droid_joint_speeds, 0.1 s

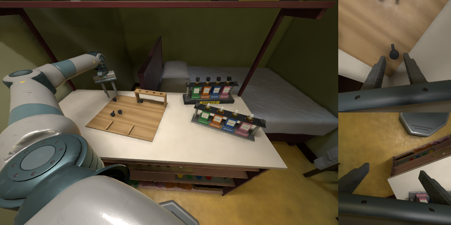R joints 117 58 -92 127 -66 98 -109, 439 -281 258, 0 0 -100, 0 100 0, 128. L joints 87 85 -89 70 -89 88 -133, 459 783 66, 0 0 -100, -88 47 0, 46. Torso joints 687. Base. Head 34 44. Camera 122 48 556, 59 40 -70, 56 -83 0

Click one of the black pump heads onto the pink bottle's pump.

[0.00, 0.00, 0.00, 0.00, 0.00, 0.00, 0.00, 0.00, 0.00, 0.00, 0.00, 0.00, 0.00, 0.00, 0.00, 0.64, 0.000, 0.000, 0.000, 0.00, 0.00, 0.00]
